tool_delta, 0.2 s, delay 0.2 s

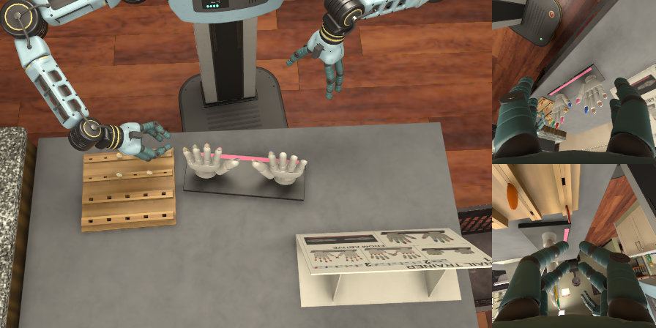R -229 1335 573, 74 65 18, -8 -18 98, 14, tips 19 -15 131, 19 15 131, -19 15 131, -19 -14 131. L 167 1169 686, -19 97 -18, 71 0 -71, 112, tips 18 66 131, 19 -66 131, -19 -66 131, -19 66 131. Base. Camera 1445, 0 93 36, 100 0 0

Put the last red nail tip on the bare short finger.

R515496514501500500499t500500500i500500500m500500500r500500500 L500500500t500499500i500500500m500500500r500500500 B500500500
